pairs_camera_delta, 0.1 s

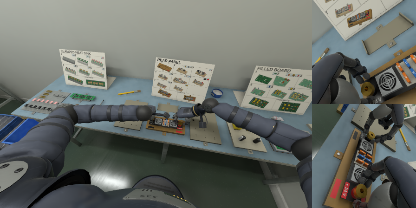R 154 119 651, 1 65 76, -94 -25 24, 31, tips 15 24 124, 24 69 125, 6 70 125, -10 40 66, -22 40 59. L -24 92 670, 1 66 75, -13 75 -65, 31, tips 15 -23 124, 24 -70 125, 6 -70 125, -10 -40 66, -22 -39 59. Base. Camera 1427, 0 -66 -76

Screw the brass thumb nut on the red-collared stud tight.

R: position x=-1 y=+0 z=-1 rotation rx=-0.5 ry=-15.5 rz=-17.0 thumb thumb_x=+0 thumb_y=+0 thumb_z=+0 index index_x=+0 index_y=+0 index_z=+0 middle middle_x=+0 middle_y=+0 middle_z=+0 ring ring_x=+0 ring_y=+0 ring_z=+0 little little_x=+1 little_y=-1 little_z=+1 | L: position x=+0 y=+1 z=+0 rotation rx=+0.0 ry=-12.5 rz=-13.6 grip=-1 thumb thumb_x=+0 thumb_y=+0 thumb_z=+0 index index_x=+0 index_y=+0 index_z=+0 middle middle_x=+0 middle_y=+0 middle_z=+0 little little_x=+0 little_y=+0 little_z=+0 | base forward=+0 left=+0 turn_left=+0.0
